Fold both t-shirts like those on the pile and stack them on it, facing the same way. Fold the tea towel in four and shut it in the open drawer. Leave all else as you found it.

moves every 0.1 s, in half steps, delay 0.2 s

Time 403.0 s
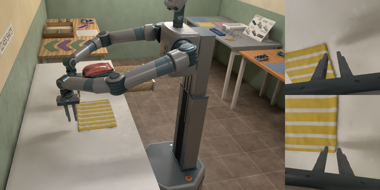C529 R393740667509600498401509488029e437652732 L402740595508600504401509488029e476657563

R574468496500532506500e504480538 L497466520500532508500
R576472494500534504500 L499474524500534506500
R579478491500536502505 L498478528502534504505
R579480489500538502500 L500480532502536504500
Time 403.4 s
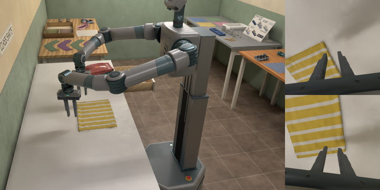C529 R405734666503600496400503506034e438647743 L401734598504600502400504506034e476654561

R579484485500538502503 L500482536502538504500
R579484483502540502500 L502484538500540502500
R577486480502542500500 L504484540500542502505
R575486478500542500500 L506486542500542502500
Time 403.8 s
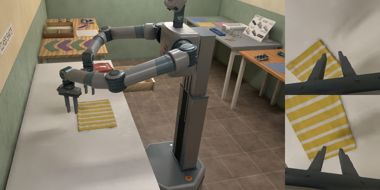C529 R418731664500600496404501527042e439646748 L401731604502600503404501527039e475653562

R572488476500542500505 L507488545502542502500
R568490476500542500500 L509490545502542502500
R562492474500542500500e496508474 L509490545502542502505
R556494475502540500500e494504470 L510492543500540500500
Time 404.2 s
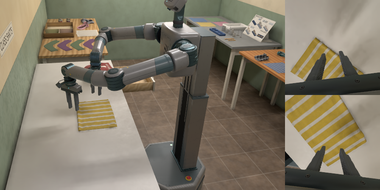C529 R430729661498600497413500550047e439647747 L401729611502600502413501550044e473652565

R550494475500538500505 L508494541500538500500
R543498476500536500500 L508498539500536500500
R537500476500536500500 L506500534500536500505
R533502476500534500500 L508502535500534500500
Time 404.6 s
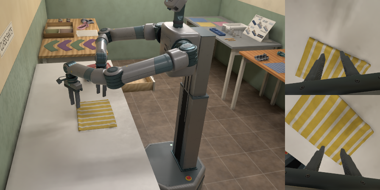C529 R439728657497600497427500568052e438648743 L402728618502600502427500568049e472651569

R531504476500534500505 L508506533500534500500
R529508476500532500500 L508508531500532500500e492502528
R527512478500532500500 L508512531500532500505e495500526
R523516477500530500500 L508514529500530500500
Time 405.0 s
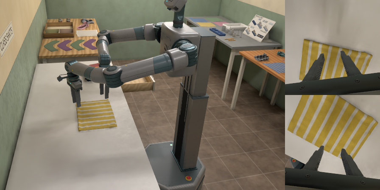C529 R444729653497600498442500582057e438651738 L403729624503600501442500582054e471652573

R521518477500530500505 L508516529500530500500
R517518479500528500500 L508518529500528500500
R517522479500528500500 L508522527500528500505
R515524479500528500500 L507524524500526500500
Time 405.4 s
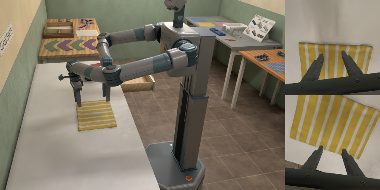C529 R448732649496600499458499591062e438654733 L404732628503600501457501590059e470652576

R511526481500526500500 L505526522500526500500
R509518484500520500500 L503518516500520500500
R504510492500510500503
R502502496
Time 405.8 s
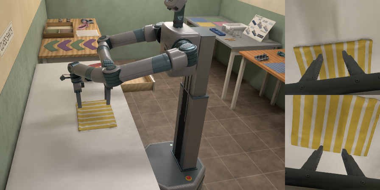C529 R450736646497600500472499596062e438659729 L405736633503600500472501596064e469654580

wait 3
L502498500
hold
hold
R502512500 L504512500
R502528500 L504528498502500502500
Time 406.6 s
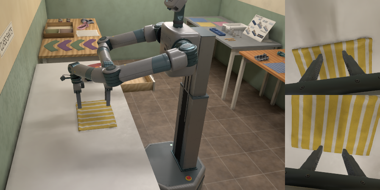C529 R450737645497600500475500597065e439660728 L405737633503600500475501597064e469655582

R502546500 L504546498
R502556498e508526498 L504556496502498500500
R502562498498500502500 L504560498
R502562498498498502500 L506562498
